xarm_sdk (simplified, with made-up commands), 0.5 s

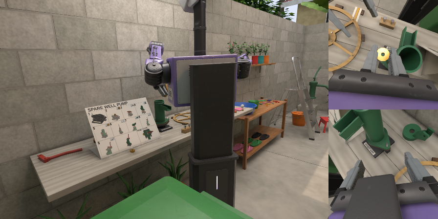R 484 -2 989, 0 77 -64, 100 0 0, 94. L 509 118 1057, -50 -40 -77, -64 77 2, 27. Base. Camera -929 364 1282, 96 -16 -23, -17 -98 -5
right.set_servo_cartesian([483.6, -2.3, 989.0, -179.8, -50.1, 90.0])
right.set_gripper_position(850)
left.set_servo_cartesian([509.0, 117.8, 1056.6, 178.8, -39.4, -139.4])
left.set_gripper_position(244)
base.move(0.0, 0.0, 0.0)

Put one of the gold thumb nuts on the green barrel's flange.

right.set_servo_cartesian([483.6, -2.0, 989.0, -179.7, -50.1, 90.0])
left.set_servo_cartesian([499.0, 107.5, 925.6, 179.9, -39.3, -158.2])
left.set_gripper_position(107)
